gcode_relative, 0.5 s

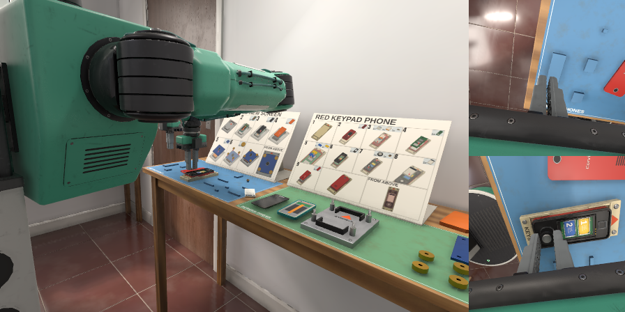R 521 120 51, -1 0 -100, 98 -18 0, 19. L 623 359 88, 0 -1 -100, -14 -99 1, 3. Base. Camera -192 -579 305, 80 56 -21, 58 -82 3

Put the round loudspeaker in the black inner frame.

T1 G91 G1 X0.0 Y0.1 Z-1.6 A0.0 B0.0 C0.0 S16.0
T2 G91 G1 X-0.1 Y-0.1 Z0.1 A0.0 B0.0 C0.0 S6.6
